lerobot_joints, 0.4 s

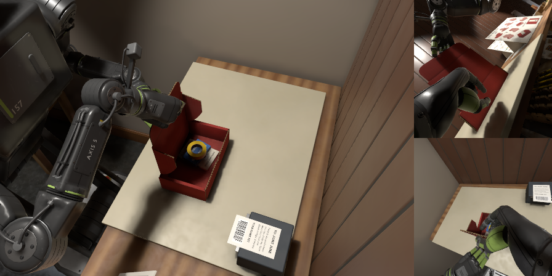R joints 74 17 -69 114 57 -73 111, 397 136 261, -26 70 -67, 95 6 -31, 6, tips 16 31 123, 16 62 124, 6 43 73, -10 40 65, -21 39 59. L joints -34 13 7 125 95 -38 -100, 339 150 57, 69 -33 -64, -37 61 -70, 4, tips 15 -33 124, 16 -61 126, 7 -44 75, -10 -40 66, -21 -39 60. Torso joints 437. Base. Camera 710 -359 895, -23 53 -81, 93 36 -3
{"right_j1.pos": 73.6, "right_j2.pos": 17.1, "right_j3.pos": -69.4, "right_j4.pos": 114.2, "right_j5.pos": 57.3, "right_j6.pos": -73.1, "right_j7.pos": 110.5, "right_grip.pos": 7, "right_thumb_x.pos": 15.6, "right_thumb_y.pos": 31.3, "right_thumb_z.pos": 123.3, "right_index_x.pos": 16.3, "right_index_y.pos": 62.2, "right_index_z.pos": 124.4, "right_middle_x.pos": 6.4, "right_middle_y.pos": 43.3, "right_middle_z.pos": 73.1, "right_ring_x.pos": -9.6, "right_ring_y.pos": 40.1, "right_ring_z.pos": 65.1, "right_little_x.pos": -21.5, "right_little_y.pos": 39.0, "right_little_z.pos": 59.1, "left_j1.pos": -34.5, "left_j2.pos": 12.8, "left_j3.pos": 6.8, "left_j4.pos": 124.8, "left_j5.pos": 94.8, "left_j6.pos": -37.9, "left_j7.pos": -99.5, "left_grip.pos": 4, "left_thumb_x.pos": 15.4, "left_thumb_y.pos": -33.4, "left_thumb_z.pos": 124.2, "left_index_x.pos": 15.7, "left_index_y.pos": -60.6, "left_index_z.pos": 125.6, "left_middle_x.pos": 6.6, "left_middle_y.pos": -43.6, "left_middle_z.pos": 74.7, "left_ring_x.pos": -9.6, "left_ring_y.pos": -40.1, "left_ring_z.pos": 66.4, "left_little_x.pos": -21.4, "left_little_y.pos": -39.1, "left_little_z.pos": 59.7, "t1.pos": 436.8, "forward.pos": 0.0, "left.pos": 0.0, "turn_left.pos": 0.0}

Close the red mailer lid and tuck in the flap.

{"right_j1.pos": 72.4, "right_j2.pos": 16.7, "right_j3.pos": -70.4, "right_j4.pos": 114.0, "right_j5.pos": 55.5, "right_j6.pos": -72.5, "right_j7.pos": 110.8, "right_grip.pos": 9, "right_thumb_x.pos": 14.6, "right_thumb_y.pos": 27.4, "right_thumb_z.pos": 124.5, "right_index_x.pos": 16.3, "right_index_y.pos": 57.0, "right_index_z.pos": 125.6, "right_middle_x.pos": 6.4, "right_middle_y.pos": 43.3, "right_middle_z.pos": 74.7, "right_ring_x.pos": -10.1, "right_ring_y.pos": 40.1, "right_ring_z.pos": 66.1, "right_little_x.pos": -21.1, "right_little_y.pos": 39.0, "right_little_z.pos": 59.7, "left_j1.pos": -34.5, "left_j2.pos": 12.8, "left_j3.pos": 6.9, "left_j4.pos": 124.8, "left_j5.pos": 94.8, "left_j6.pos": -37.9, "left_j7.pos": -99.5, "left_grip.pos": 4, "left_thumb_x.pos": 15.4, "left_thumb_y.pos": -33.0, "left_thumb_z.pos": 124.6, "left_index_x.pos": 15.5, "left_index_y.pos": -61.1, "left_index_z.pos": 125.7, "left_middle_x.pos": 6.6, "left_middle_y.pos": -43.5, "left_middle_z.pos": 74.7, "left_ring_x.pos": -9.6, "left_ring_y.pos": -40.1, "left_ring_z.pos": 66.5, "left_little_x.pos": -21.1, "left_little_y.pos": -38.9, "left_little_z.pos": 59.6, "t1.pos": 436.8, "forward.pos": 0.0, "left.pos": 0.2, "turn_left.pos": 0.0}
